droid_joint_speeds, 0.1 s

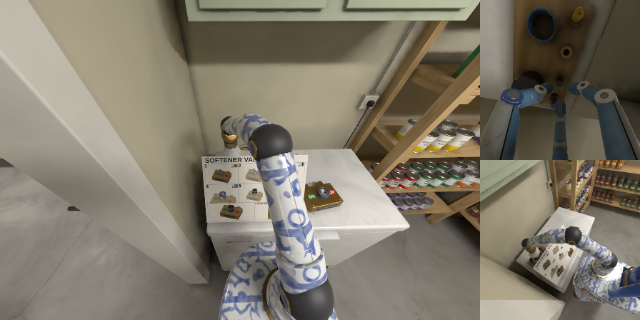R joints -16 41 4 79 -4 61 -143, 574 174 84, -2 -2 -100, -96 27 1, 25, tips 0 -20 146, 18 11 147, -17 10 146. Torso joints 527. Base. Camera 21 149 703, 70 -2 -71, -3 -100 0

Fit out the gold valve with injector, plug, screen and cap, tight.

[0.01, 0.00, 0.00, 0.01, 0.00, -0.01, 0.00, 0.82, 0.000, 0.000, 0.000, 0.000, 0.000, 0.000, 0.000, 0.000, 0.000, 0.000, 0.000, 0.000, 0.00]
